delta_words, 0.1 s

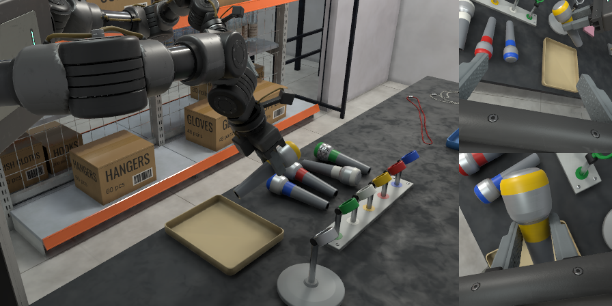R 90 484 846, 41 88 26, 53 1 -85, 33. L 18 384 1122, 41 55 -73, -72 -29 -63, 110. Camera 646, 0 48 88, 100 0 0

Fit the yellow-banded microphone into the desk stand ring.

R left 2 up 12 near 16 ccw 10 tipright 3 close 33 L right 0 tipaway 0
